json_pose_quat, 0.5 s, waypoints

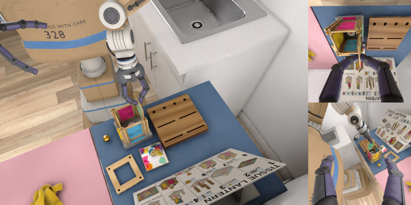R 273 -69 428, 8 82 -56, 94 -25 -23, 126, tips 0 -74 146, 0 74 147. L 383 180 212, 33 5 -94, -22 98 -3, 0, tips 0 8 145, 0 -8 146. Base. Camera 800 174 872, -51 8 -85, 22 98 -4
{"right": {"position": [0.273, -0.069, 0.428], "rotation": [0.361, -0.732, -0.496, -0.296], "gripper": 0.126, "thumb": [0.000, -0.074, 0.146], "index": [0.000, 0.074, 0.147]}, "left": {"position": [0.383, 0.180, 0.212], "rotation": [0.171, -0.111, 0.979, 0.005], "gripper": 0.000, "thumb": [0.000, 0.008, 0.145], "index": [0.000, -0.008, 0.146]}, "base": [0.000, 0.000, 0.000]}

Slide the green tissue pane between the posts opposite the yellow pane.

{"left": {"position": [0.383, 0.179, 0.146], "rotation": [0.171, -0.111, 0.979, 0.004], "thumb": [0.000, -0.004, 0.139], "index": [0.000, 0.010, 0.137]}}
